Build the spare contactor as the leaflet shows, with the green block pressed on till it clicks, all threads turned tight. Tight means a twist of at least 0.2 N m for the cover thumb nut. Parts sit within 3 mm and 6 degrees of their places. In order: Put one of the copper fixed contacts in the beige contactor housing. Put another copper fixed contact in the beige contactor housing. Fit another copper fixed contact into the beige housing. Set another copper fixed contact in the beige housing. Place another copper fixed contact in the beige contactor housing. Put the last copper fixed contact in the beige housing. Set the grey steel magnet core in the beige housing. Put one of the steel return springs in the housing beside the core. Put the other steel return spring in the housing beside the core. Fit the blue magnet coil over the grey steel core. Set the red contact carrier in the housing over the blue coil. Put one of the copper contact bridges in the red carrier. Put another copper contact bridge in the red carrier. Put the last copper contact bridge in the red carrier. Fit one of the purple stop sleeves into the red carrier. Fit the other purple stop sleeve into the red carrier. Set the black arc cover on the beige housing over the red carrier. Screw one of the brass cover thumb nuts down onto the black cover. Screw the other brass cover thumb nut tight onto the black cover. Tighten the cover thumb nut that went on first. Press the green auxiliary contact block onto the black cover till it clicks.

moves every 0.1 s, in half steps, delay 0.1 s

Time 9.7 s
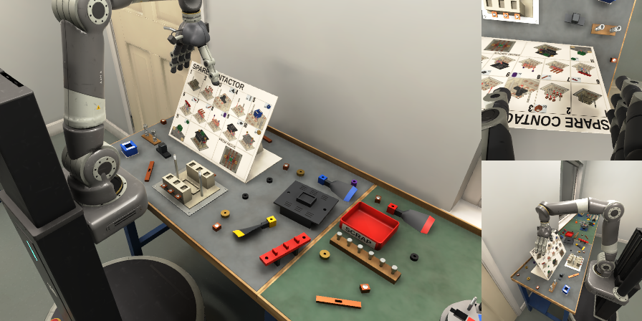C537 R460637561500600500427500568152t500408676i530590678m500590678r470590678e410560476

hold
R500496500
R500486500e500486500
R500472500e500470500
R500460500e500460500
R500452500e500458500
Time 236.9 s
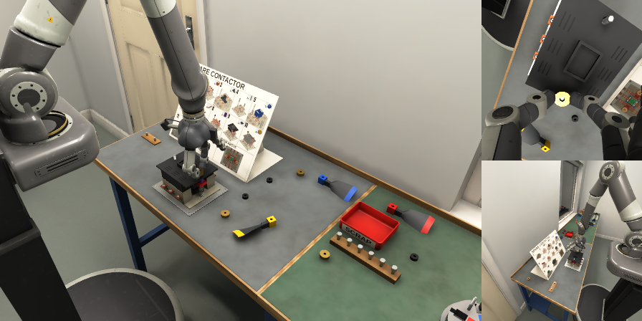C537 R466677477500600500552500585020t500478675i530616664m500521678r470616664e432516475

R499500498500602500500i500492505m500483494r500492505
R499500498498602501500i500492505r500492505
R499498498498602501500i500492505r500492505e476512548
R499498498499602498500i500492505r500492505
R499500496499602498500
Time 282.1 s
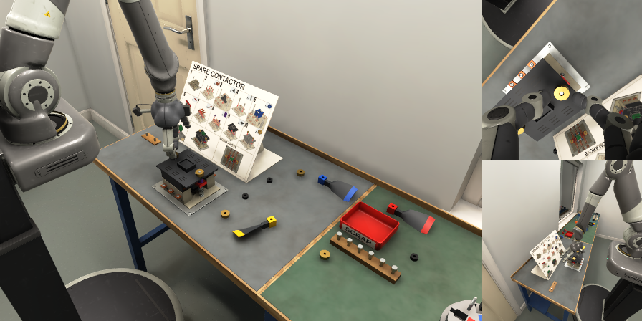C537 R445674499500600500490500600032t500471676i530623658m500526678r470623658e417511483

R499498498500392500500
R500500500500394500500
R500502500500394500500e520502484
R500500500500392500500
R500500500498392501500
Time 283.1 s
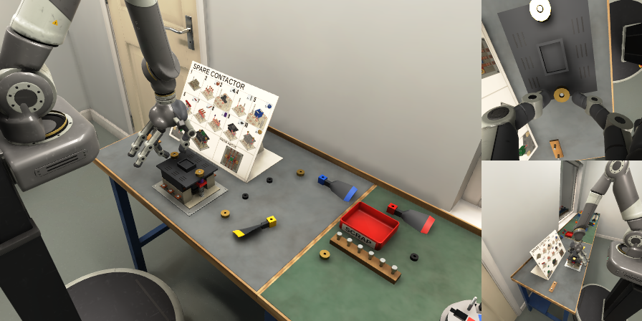C537 R445675499500600500418500443032t500471676i530624657m500526678r470624657e430512471

R500510500500464500500
hold
R500500500500500500500
Re495500504
R500500500
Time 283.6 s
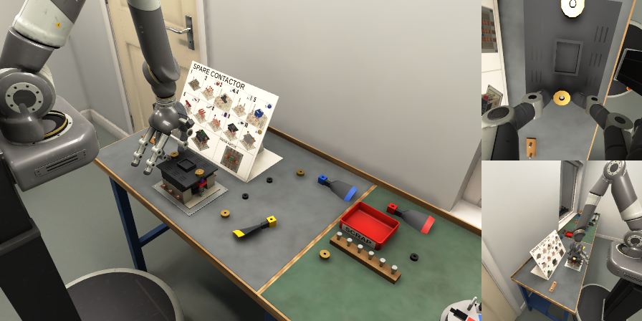C537 R445677499500600500433500426032t500471676i530624657m500526678r470624657e433514470

hold
Rt500505500m500495500
R501500498500502500500
Rt500505500m500495500
R500500500500504500500t500505500m500495500
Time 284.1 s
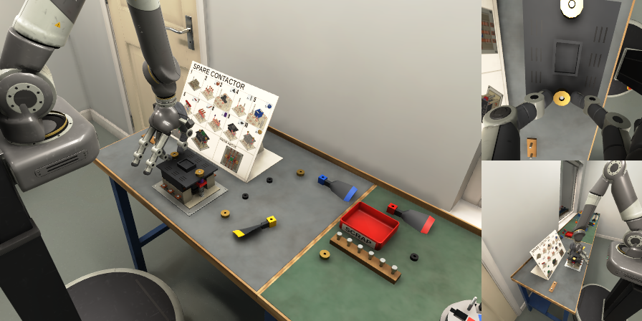C537 R445677499500600500433500426025t500475676i530624657m500522678r470624657e432514471

R500500500500508500500t500503499i500500501m500495498r500499501
R500500500500532500500t500506498i500494505m500489496r500496504
R500500500500560500500t500509496i500493506m500484493r500493506
R500500500500582500500i500490508r500492506
R500498500500594500500t500511496i500494505m500484494r500492506
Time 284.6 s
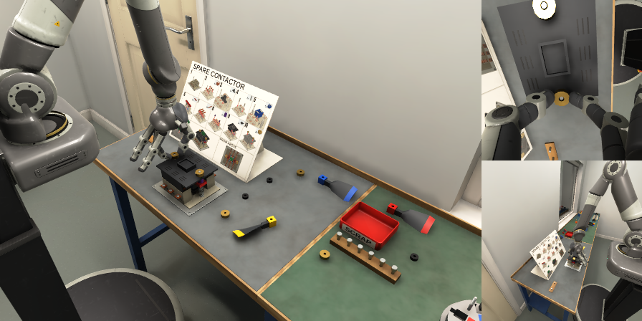C537 R445677499500600500408500461020t500477675i530614666m500520678r470618662e430514473

R500498500500598500500i500496503r500492506
R502498501500600500500t500510497i500498502r500492505
R502498501500600500500r500492505
R502498499502598499500i500498501r500492505e477496523
R502498499499598498500m500483494r500492505
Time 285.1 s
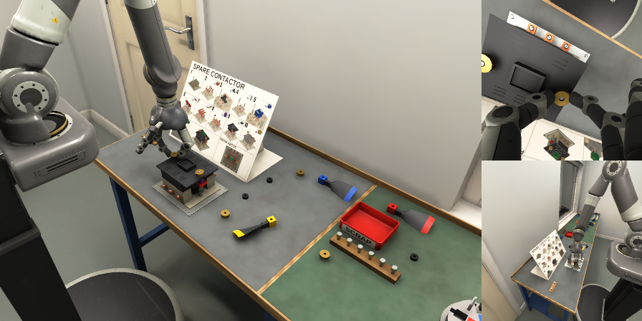C537 R445677499500600500411500545020t500478675i530609670m500521678r470607669e427514477

R500498500500598500500m500483494r500492505
R502498499500600500500r500492504
R502498499500600500500
R500498500500598500500
R502498499500598500500i500504497r500498501
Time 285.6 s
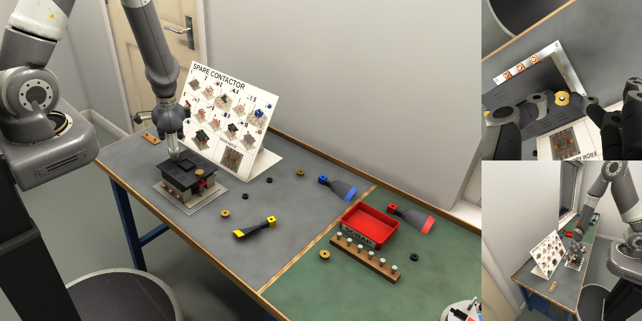C537 R445677499500600500486500599020t500478676i530604673m500521678r470596676e421513483

R502498499500598500500
R502498499500598500500
R502498499500598500500
R502498499500598500500
R501498498500598500500
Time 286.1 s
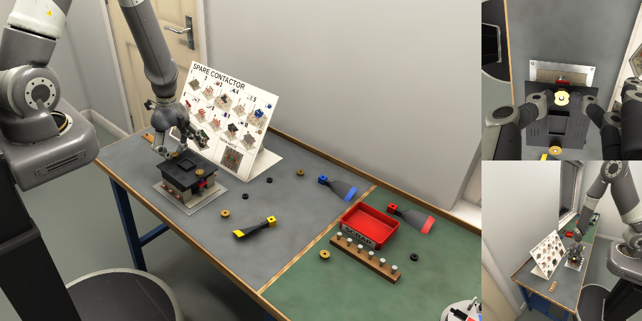C537 R445677499500600500573500568020t500477676i530602674m500520678r470595676e416514489

R501498498500598500500
R501498498500598500500e463510538
R499498498498592501500
R499498498498556501500
R499498498500518500500
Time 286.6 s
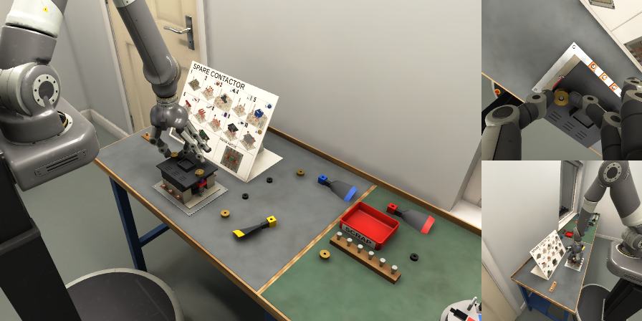C537 R445677499500600500599500485020t500477676i530602674m500520678r470595676e407517498

hold
hold
Rt500508497i500505497m500488496
R499496498t500503499i500502499m500496499
R499490498500488500500t500499500i500501500m500501500
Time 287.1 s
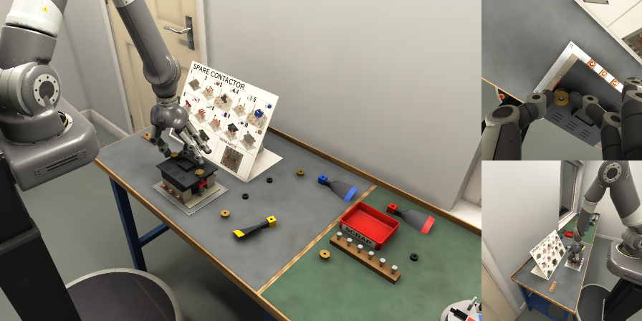C537 R445677499500600500598500482021t500477676i530603674m500520678r470595676e407517499

R499486498500472500500t500498500i500499500m500502500
R499484498500440500500t500496500m500503500
R500488500500408500500t500495500i500502499m500505500r500504498
R500494500500394500500i500512493r500516491
R500498500500390500500t500498500i500515490r500522487
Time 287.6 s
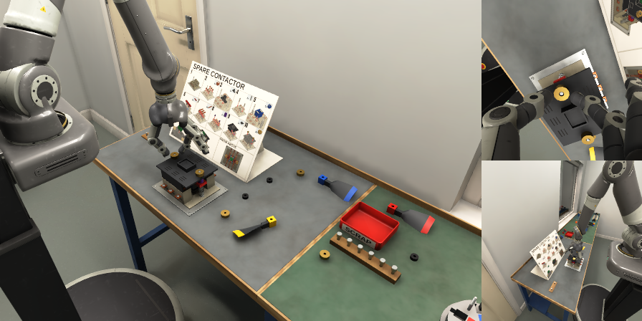C537 R445674499500600500593500537029t500472676i530604673m500524679r470597675e408513493

R500498500500392500500i500513490r500519488
R500500500500392500500i500507494r500514490
R500500500500392500500i500505496r500509493
R500500500500394500500i500506495
R500500500500394500500
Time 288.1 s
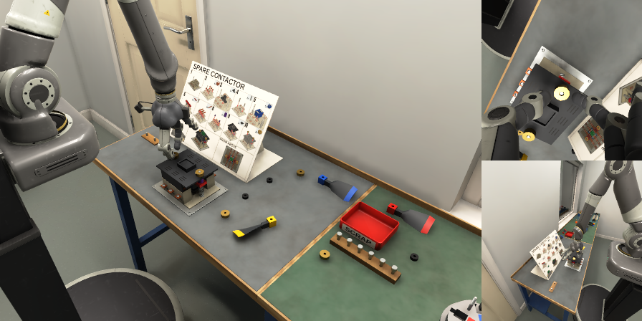C537 R445674499500600500514500599032t500471676i530615665m500526678r470623659e416511484

R500500500500392500500r500502498
R500500500500392500500i500505496
R500500500500394500500
R500500500500394500500i500505496e512500484
R500500500500394500500i500505495
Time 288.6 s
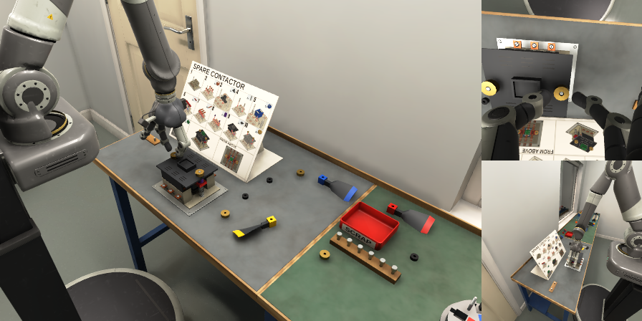C537 R445674499500600500421500561032t500471676i530620661m500526678r470623659e422511477

R500498500500392500500i500504496
R499500498500392500500i500504496
R499506498500394500500
R500512500500396500500
R501516502500412500500
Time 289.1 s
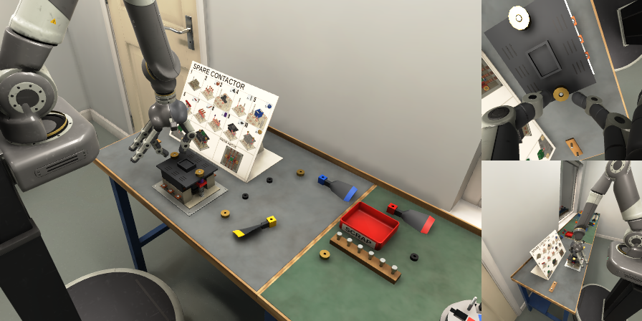C537 R445675499500600500412500453032t500471676i530621660m500526678r470623659e429512471

R500516500500434500500
R500510500499464498500
Ri500505496
R500500500500500500500
Ri500503497
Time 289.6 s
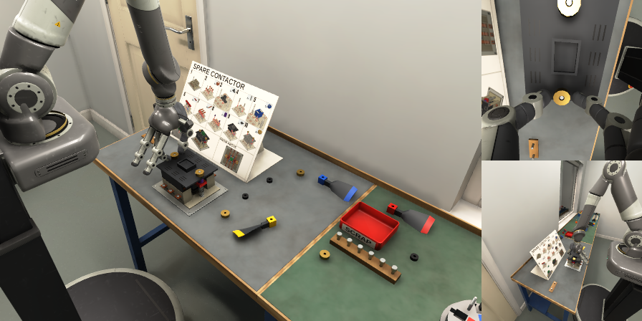C537 R445677499500600500431500428032t500471676i530623658m500526678r470623659e432514472

hold
Rt500505500m500495500r500502498
Rt500506500m500494500
R502498499500502500500m500494500
R502498499500504500500t500501499m500498499
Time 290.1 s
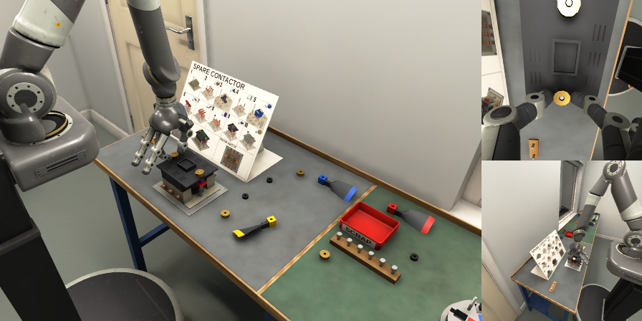C537 R445677499500600500430500428024t500475676i530625657m500523679r470622660e432514471

R502500499500508500500t500504498i500498502m500492497r500501499
R502500499500532500500t500508497i500493506m500486494r500498502
R500500500500560500500t500510496i500493506m500483493r500494505
R500500500500582500500t500509497i500492506r500492506
R500498500500594500500i500492506m500484494r500492506
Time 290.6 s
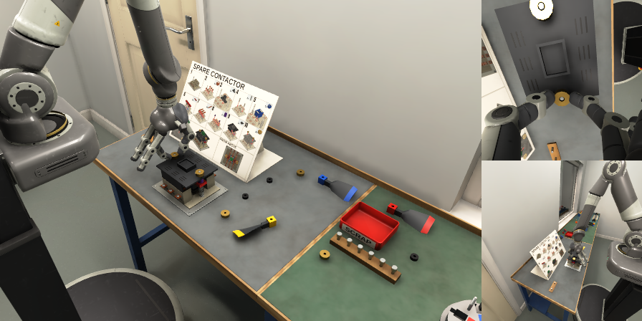C537 R445678499500600500411500455020t500478675i530619662m500521678r470617663e431514473

R500498500500598500500i500492506r500494504
R501498502500598500500i500492505r500498501e478496525
R501498502500598500500i500492505
R502498501499598498500i500492505r500502498
R502498501500596500500i500492505
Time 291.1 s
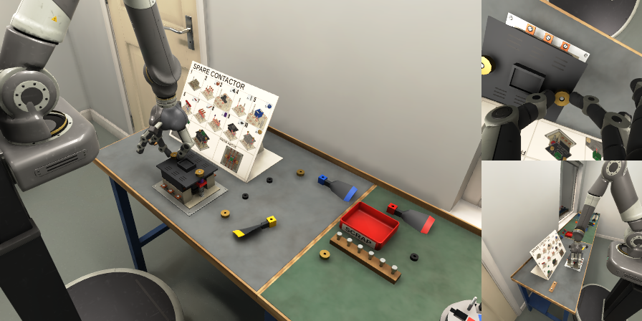C537 R445678499500600500412500547020t500478675i530607670m500521678r470604673e426514479

R502498501500596500500i500492504
R502498499500598500500
R502498501500598500500
R502498499500598500500i500496502
R504498499499598498500
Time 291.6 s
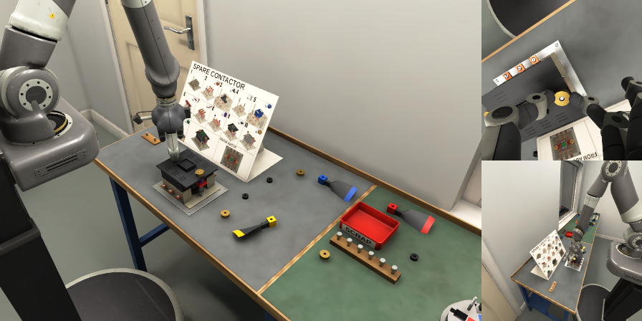C537 R445678499500600500487500599020t500478675i530598675m500521678r470602674e421514484

R504498499499598498500e476502524
R502498499500598500500
R502498499502598499500e476504524
R501498498500598500500
R501498498500598500500
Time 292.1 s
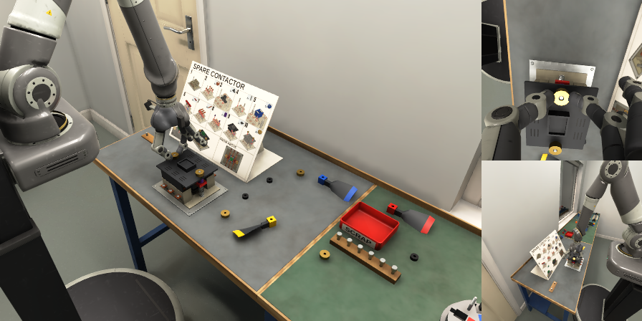C537 R445677499500600500573500568020t500477675i530594677m500520678r470602674e415514490

R501500498500598500500
R501498498500598500500
R501498498500590500500
R501498498500554500500
R499498498500518500500
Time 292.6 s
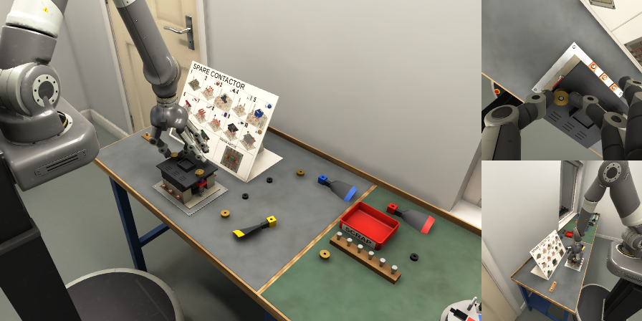C537 R445677499500600500599500486020t500477675i530594677m500520678r470602674e408517498

hold
hold
Rt500507497m500489496r500505497
R499496498500496500500t500502499m500496499r500502499
R499490498500488500500t500499500m500501500r500501500
R499486498500474500500t500498500m500502500
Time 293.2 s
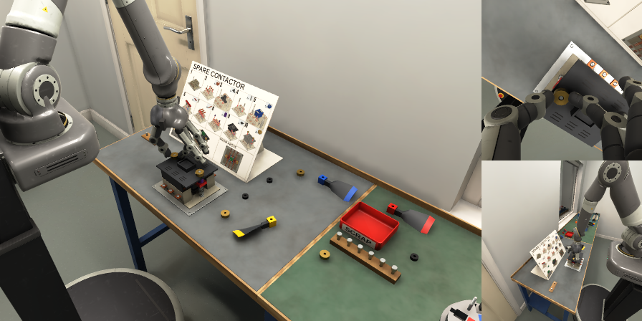C537 R445677499500600500599500485021t500476675i530594677m500520678r470603673e407517498

R500486500500440500500t500497500m500503500
R500488500500406500500t500497500i500506497m500505500r500504498
R500492500500394500500t500497500i500517491r500513491
R500496500500392500500i500517491m500503500r500516488e520492474
R500500500500392500500i500516490r500514489
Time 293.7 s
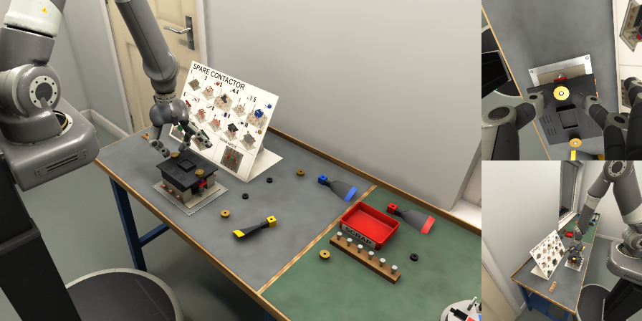C537 R445674499500600500583500556029t500473675i530605671m500525678r470610669e410513491

R500500500500394500500i500512491r500511491
R499500498500394500500i500509492r500507494
R500500500500394500500i500508493
R498500501500394500500i500506495r500502498
R500500500500394500500
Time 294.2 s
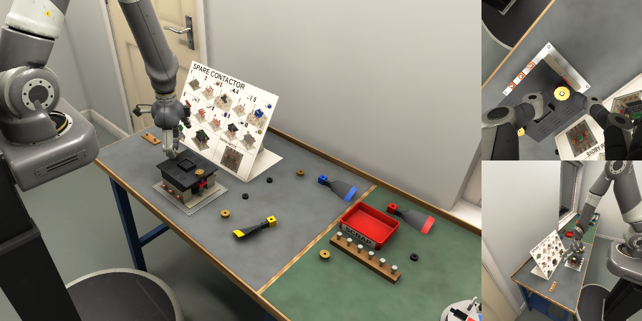C537 R445674499500600500493500600031t500472675i530622659m500526678r470623658e417511484

R500500500500394500500
R500500500500394500500
R500500500500394500500r500501500
R500500500500394500500e514500484
R500500500500394500500
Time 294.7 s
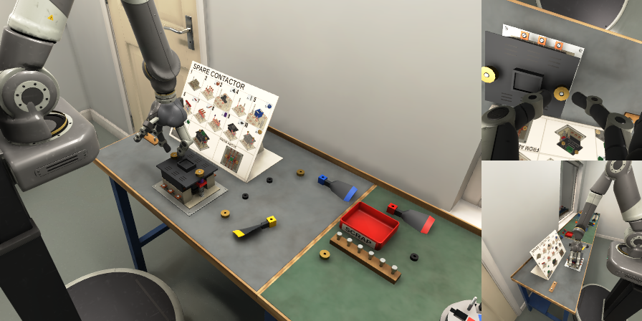C537 R445674499500600500406500535031t500472675i530625657m500526678r470625656e423511476

R500500500500394500500
R500506500500392500500
R500512500500396500500
R500514500500412500500
R500516500500434500500
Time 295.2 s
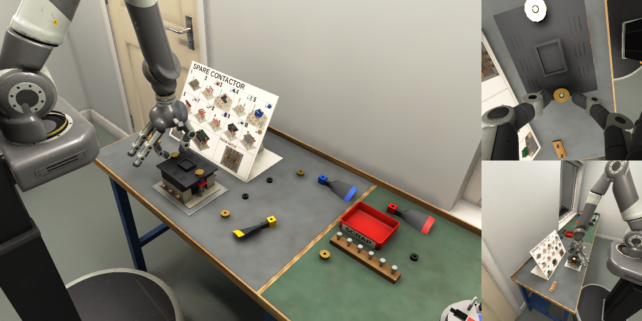C537 R445676499500600500415500447031t500472675i530625657m500526678r470625657e429513472

R500510500500464500500
hold
hold
Rt500503500m500496500
R502500499500504500500t500504500
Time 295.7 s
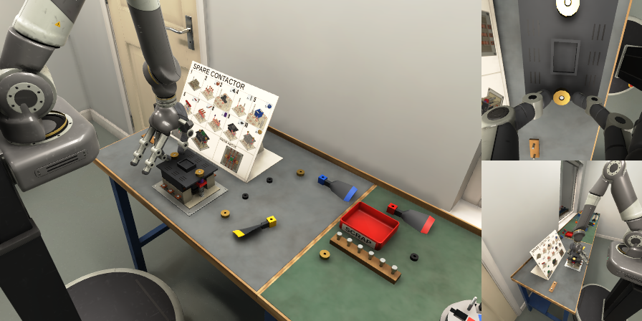C537 R445678499500600500430500429030t500472675i530625657m500525678r470625657e432514472

Rm500495500
R502500499500508500500t500504500m500495500
R502500499500532500500t500504500m500501500
R500500500500560500500t500499500m500499499
R500500500500582500500t500502499i500498502m500492497r500498502
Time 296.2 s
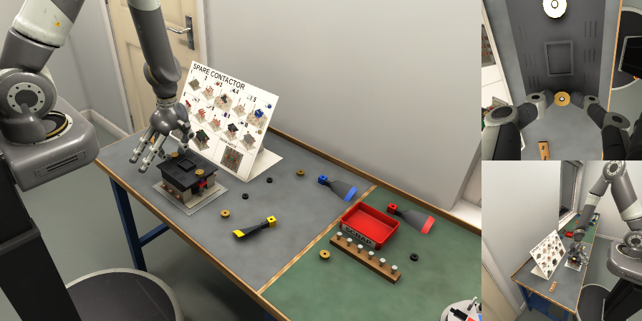C537 R445678499500600500414500449023t500476676i530625657m500523678r470625657e431514473

R499500498500594500500t500506498i500494505m500485495r500494505
R500500500499596498500t500510497i500493506m500483494r500492506
R502498501499596498500i500492506r500493506
R502498501500598500500i500492506r500492506
R502500499500598500500i500492506r500492506
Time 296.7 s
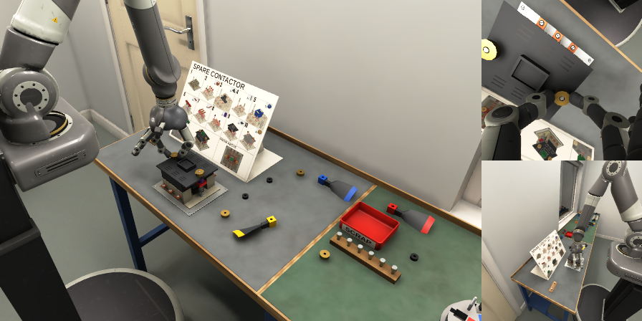C537 R445678499500600500404500530021t500477675i530616664m500521678r470617663e427514478

R502498499500598500500i500492505r500492506
R502498501500598500500i500492505r500492505
R502500501500596500500i500492505
R502498499502596499500i500492505r500497502e479500523
R502498499502598499500i500493504r500496502
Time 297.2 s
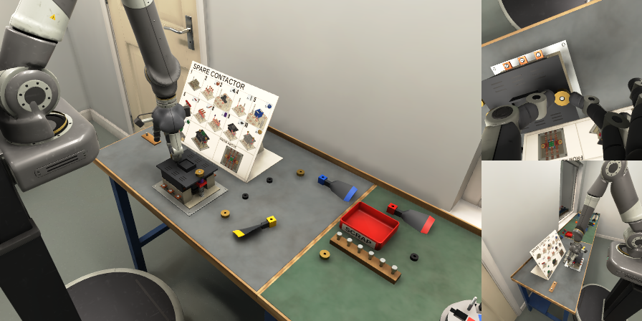C537 R445678499500600500468500595020t500477675i530604672m500521678r470605672e423514482

R502500499500598500500
R504498499500596500500
R502498499500596500500i500498500r500497501
R502498499500598500500r500497502
R504498499500598500500i500498501r500496502
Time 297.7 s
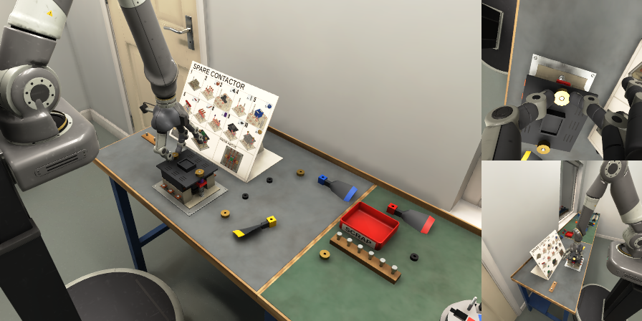C537 R445678499500600500559500581020t500477675i530598675m500521678r470600674e417514488

R504498499500598500500i500497501
R501498498500598500500m500485495r500499500
R501500498500596500500t500510496r500499500
R501500498500590500500
R501498498500556500500r500497501
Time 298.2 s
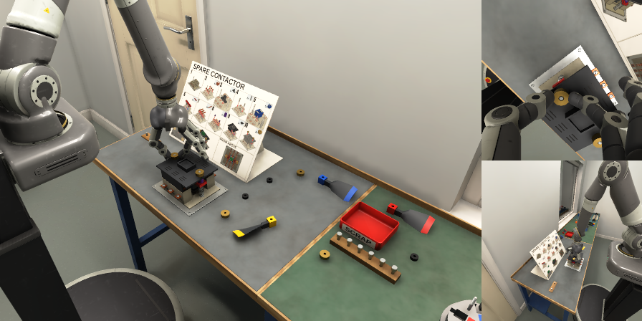C537 R445678499500600501600500500020t500476676i530594676m500520678r470597676e410516496

hold
hold
R499498498t500508497m500490496
R499496498t500503499m500497499r500501500
R499492498498488501500t500499500m500501500
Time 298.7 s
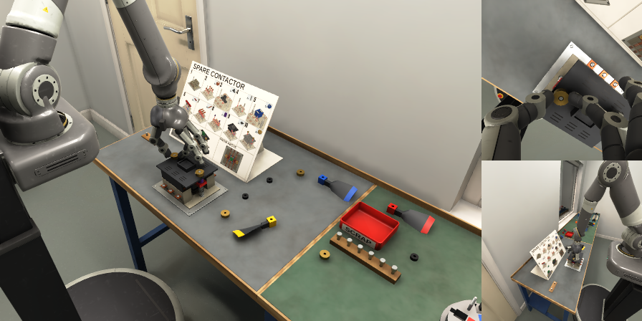C537 R445678499500600501599500484021t500476676i530594676m500520678r470595676e408517498

R499486498498472501500t500498500m500502500
R500484500500438500500t500497500m500503500e500486479
R500486500500406500500t500497500i500506497m500505500r500505497e512484468
R499494498500394500500t500497500i500516492r500516491e522486467
R499498498500392500500i500517491m500503500r500522487
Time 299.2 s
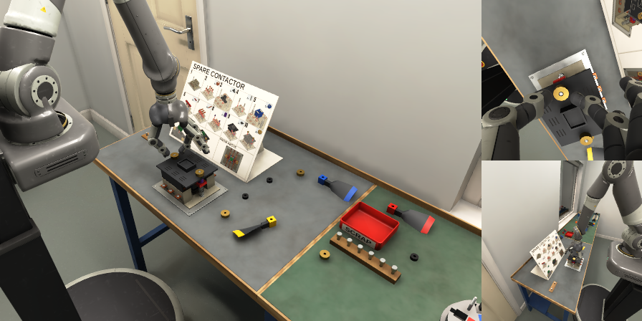C537 R445674499500600500592500539028t500473676i530597675m500524678r470598675e408514493

R500500500500390500500i500519488r500518488
R500500500500392500500i500515489r500513490
R500500500498392501500i500512491r500505496
R500500500498392501500r500507494
R498500501500392500500i500503497r500505496
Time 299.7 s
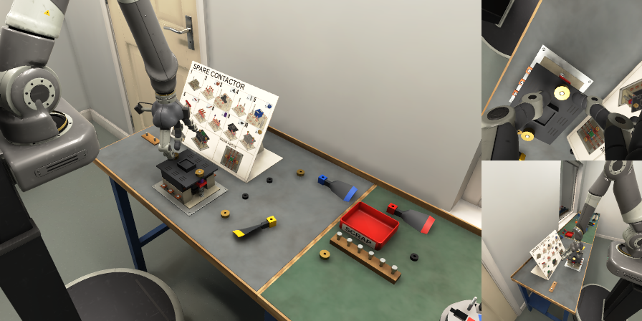C537 R445674499500600500511500599032t500471676i530623659m500526678r470620661e415512485

R500500500500394500500r500504497
R500498500500394500500i500501499
R500498500500392500500i500505496
R499500498500392500500i500505496
R500500500500394500500i500502498e518502482
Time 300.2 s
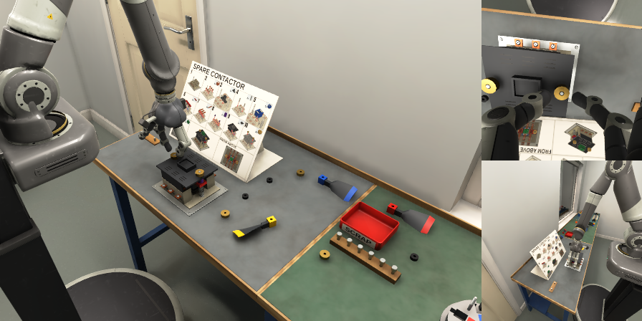C537 R445674499501600500413500550032t500471676i530625657m500526678r470624657e423511477

R500500500500394500500
R500502500498392501500i500501499
R499506498498392501500
R500512500500396500500
R500516500500412500500
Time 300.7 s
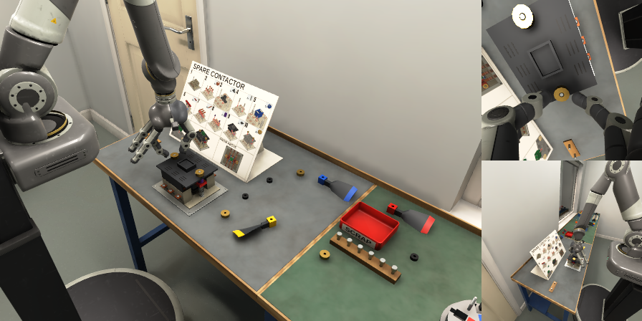C537 R445676499500600500413500450032t500471676i530623658m500526678r470624657e429513472

R500516500500432500500
R501508502500464500500
R500502500500490500500
hold
hold
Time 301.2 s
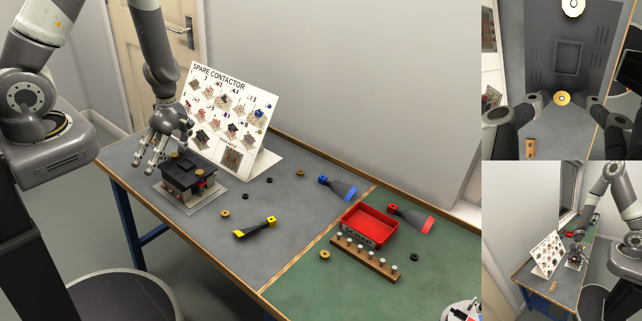C537 R445678499500600500434500425032t500471676i530624658m500526678r470624657e432514472

Rt500504500i500501499m500496500
R502500499500504500500t500505500m500495500
hold
R500500500500508500500t500505500m500495500
R500500500500534500500t500501500m500498500
R500500500500562500500t500504499i500500499m500493498r500497502
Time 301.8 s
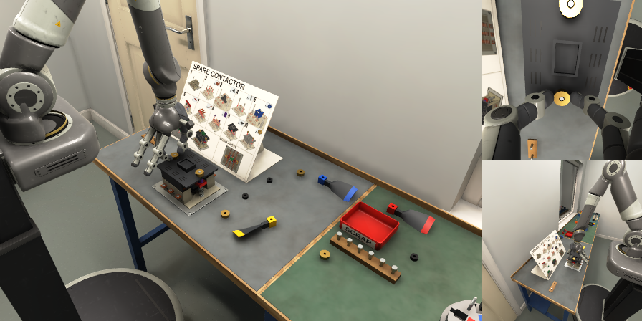C537 R445678499500600500428500430022t500476676i530623659m500522678r470624657e432514472

R500500500500582500500t500507497i500496503m500487495r500493506
R500500500500594500500t500509496i500493506m500484493r500492506
R501500502500598500500i500493505m500485494r500492506
R501498502502598499500t500510497i500495504m500484494r500492506
R502498501502598499500i500495503r500492505
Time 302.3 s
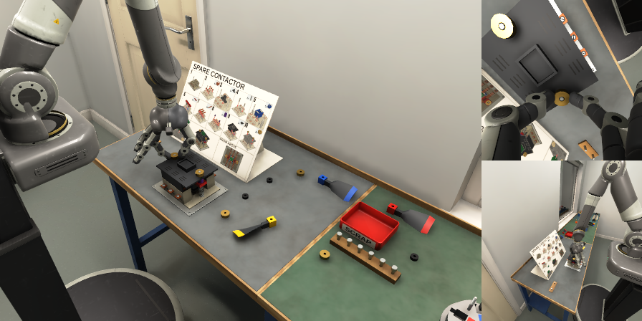C537 R445678499500600500400500498020t500477675i530614666m500520678r470616663e429514476

R502498501500598500500i500494504r500492505e477498523
R502498501500598500500r500492505
R502498501500600500500i500494503r500492505
R502498499500600500500i500496502r500492504
R502498501500598500500i500496502r500492504
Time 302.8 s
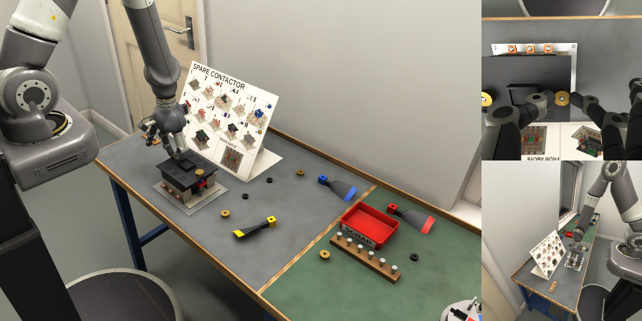C537 R445678499500600500441500581020t500478675i530606671m500521678r470604671e423514482

R502498501500598500500i500495502m500483494r500493504
R502498499500598500500
R502498499500600500500i500495502
R502498499500600500500i500495502
R502498499500598500500e473504529
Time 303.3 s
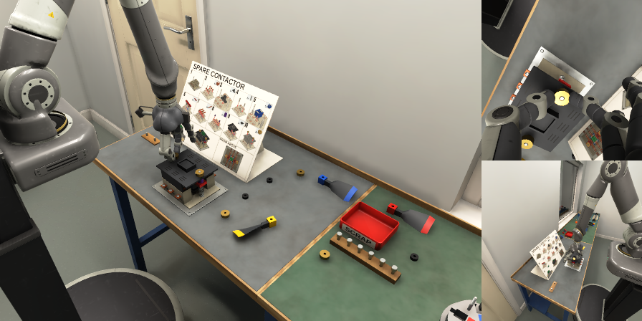C537 R445678499500600500533500594020t500478676i530598675m500521678r470595676e419514487

R502498499500598500500
R502498499499600498500
R502498499500600500500
R501498498500598500500
R501498498500592500500
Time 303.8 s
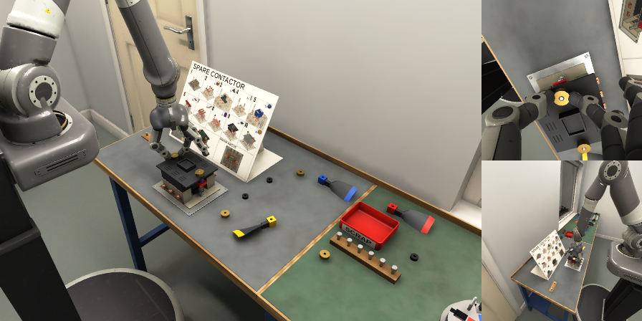C537 R445678499500600500598500517020t500477676i530595676m500520678r470595677e410516496

R501498498500556500500
R501498498500518500500
hold
hold
Rt500505498m500492497
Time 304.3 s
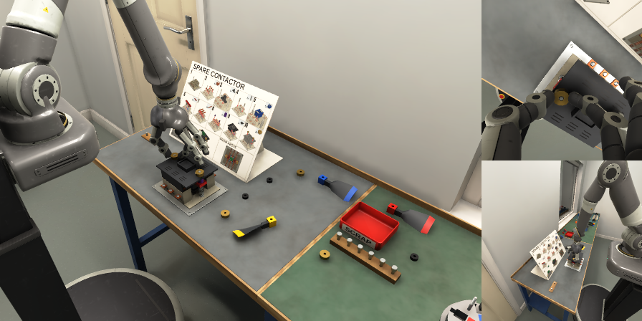C537 R445678499500600500598500482020t500477676i530594676m500520678r470595677e408517499

R499496498t500501500m500499500
R499490498499488498500t500499500m500502500
R499486498499472498500t500498500m500503500
R500486500500436500500t500496500m500504500
R500488500499404502500i500507497m500505500r500507497
R500492500498390501500i500516491r500517491
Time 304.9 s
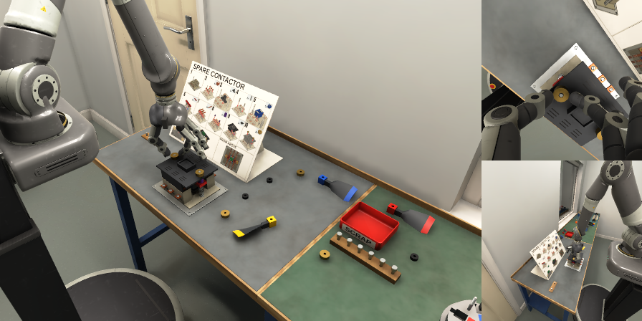C537 R445675499501600500600499508025t500474676i530594676m500523678r470595677e408515495

R500498500500388500500i500517491r500521487e523490471
R498500499500388500500i500516490r500518487
R500500500500388500500i500514490r500511491
R500500500500390500500i500511491r500509493
R500500500500390500500i500508493r500506495
